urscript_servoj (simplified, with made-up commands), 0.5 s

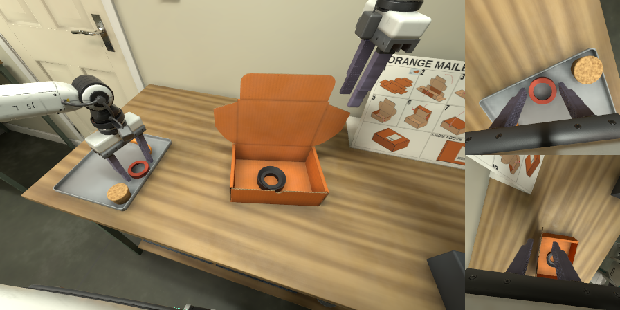R joints 105 23 -86 56 -84 105 -62, 586 -203 1052, 0 0 -100, -100 -10 0, 44. L joints 95 61 -110 96 -90 74 -80, 465 358 820, 0 0 -100, -91 41 0, 75. Torso joints 331. Base. Head 9 49. Camera 147 12 1297, 65 10 -75, 15 -99 0
right: servoj([1.8252, 0.4080, -1.5068, 0.9706, -1.4695, 1.8347, -1.0849])
right: rq_move(167)
left: servoj([1.6514, 1.0679, -1.9187, 1.6757, -1.5641, 1.2926, -1.3915])
left: rq_move(105)
set_torso([0.331])
set_base([0.000, 0.000, 0.0000])
set_head([0.1488, 0.8507])

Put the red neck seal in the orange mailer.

left: rq_move(135)
set_base([0.000, 0.000, 0.0002])
set_head([0.1475, 0.8498])
